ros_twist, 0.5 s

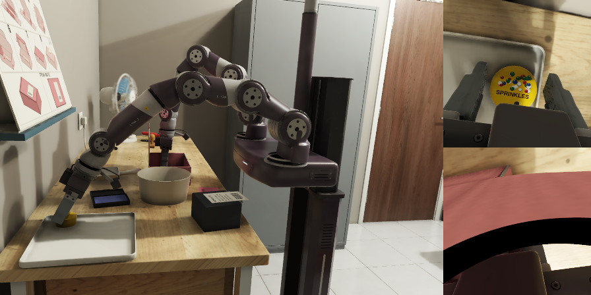R 397 -356 887, 7 0 -100, 0 -100 0, 13. L 694 198 896, 48 0 -88, 0 -100 0, 69. Base. Camera 478 1144 1281, -22 -96 -20, -98 21 6

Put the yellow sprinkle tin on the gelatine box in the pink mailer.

right_twist: {linear: {x: 0.000, y: 0.000, z: 0.000}, angular: {x: 0.00, y: 0.00, z: 0.00}}
right_gripper: {position: 0.000}
left_twist: {linear: {x: 0.001, y: 0.033, z: 0.001}, angular: {x: 0.02, y: 0.00, z: 0.00}}
left_gripper: {position: 0.069}
cmd_vel: {linear: {x: 0.000, y: 0.000}, angular: {z: 0.000}}
